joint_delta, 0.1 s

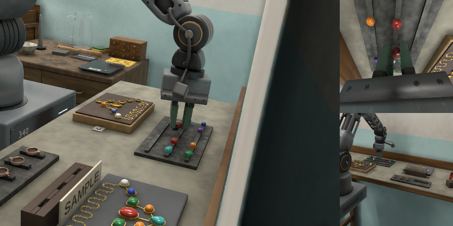R joints 1 29 99 0 53 72, 530 -5 889, -1 0 -100, -95 -30 1, 16. Torso joints 432. Camera 665 -718 1166, -20 92 -34, 96 26 14

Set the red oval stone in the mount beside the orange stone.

R491463532499505420484
